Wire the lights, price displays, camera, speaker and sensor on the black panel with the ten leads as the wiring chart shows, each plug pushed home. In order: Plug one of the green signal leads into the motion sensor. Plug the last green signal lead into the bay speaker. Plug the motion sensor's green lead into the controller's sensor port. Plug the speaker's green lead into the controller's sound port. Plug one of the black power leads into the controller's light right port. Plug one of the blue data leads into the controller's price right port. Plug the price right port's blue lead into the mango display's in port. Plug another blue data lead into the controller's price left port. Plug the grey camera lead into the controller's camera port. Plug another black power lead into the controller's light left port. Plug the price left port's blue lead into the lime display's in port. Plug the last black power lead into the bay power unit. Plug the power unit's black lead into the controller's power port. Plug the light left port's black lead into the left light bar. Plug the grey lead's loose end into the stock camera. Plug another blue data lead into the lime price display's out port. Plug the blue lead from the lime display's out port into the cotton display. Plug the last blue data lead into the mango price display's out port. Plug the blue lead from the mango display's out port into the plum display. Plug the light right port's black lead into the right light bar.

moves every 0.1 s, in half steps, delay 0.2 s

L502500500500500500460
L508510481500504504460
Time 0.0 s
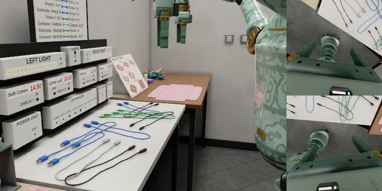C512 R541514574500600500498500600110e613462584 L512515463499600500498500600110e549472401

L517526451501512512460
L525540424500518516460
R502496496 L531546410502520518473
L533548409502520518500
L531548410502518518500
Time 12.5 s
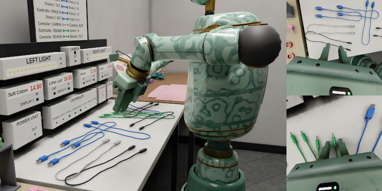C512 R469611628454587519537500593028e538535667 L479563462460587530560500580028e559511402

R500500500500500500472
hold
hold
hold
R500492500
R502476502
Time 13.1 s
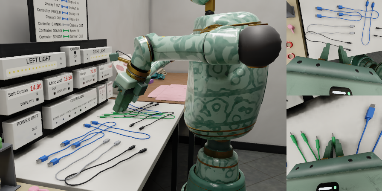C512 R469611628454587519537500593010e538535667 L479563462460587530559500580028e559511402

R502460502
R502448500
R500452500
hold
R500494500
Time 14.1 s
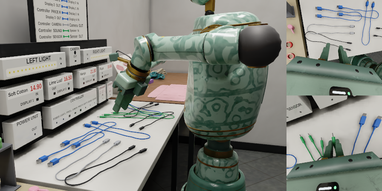C512 R469600628454587518537500593010e540530669 L479563462460587530559500580028e559511402

R498436562500496500500
R498450582500494500500
R491476596502492500500
R485502597502494500500
R476522586502496502500
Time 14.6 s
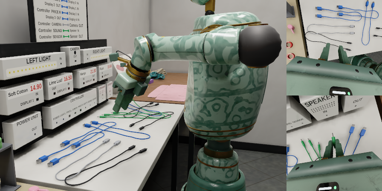C512 R469589640453586517534500594010e549523674 L479563462460587530560500580028e559511402

R471534570500496502500
R469538549
R473534532
R483520514
hold
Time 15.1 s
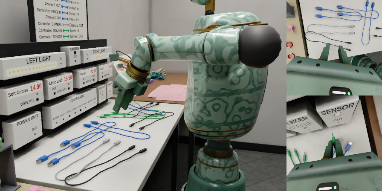C512 R463594660451586515530500595010e553523675 L479563462460587530559500580028e559511402

hold
R502500498
R502500500
R509492511
R521480528
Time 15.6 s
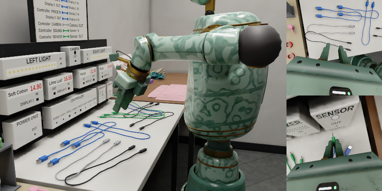C512 R461596662451586515530500595010e551524675 L479563462460587530559500580028e559511402

R527474537
R525476535
R516482524
hold
hold
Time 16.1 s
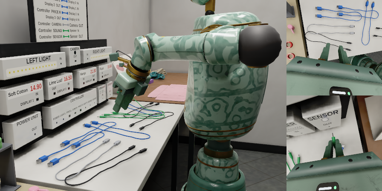C512 R466592669451586515530500595010e558521677 L479563462460587530560500580028e559511402

hold
hold
hold
R493512487
R483524472500500498500e469508493
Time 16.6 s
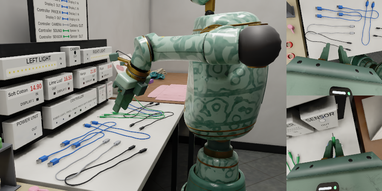C512 R466591670451586515530500595010e559521677 L479563462460587530559500580028e559511402

R477528470
R478520478502502500500
R489512487
R496504496500500500500
hold
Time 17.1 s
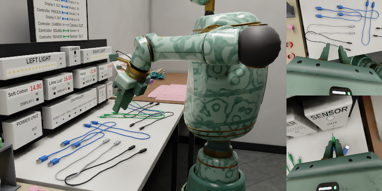C512 R462597664452586516531499595010e552523675 L479563462460587530559500580028e559511402

R500498500
hold
R500498504
R497498508
R495498510
R493498509
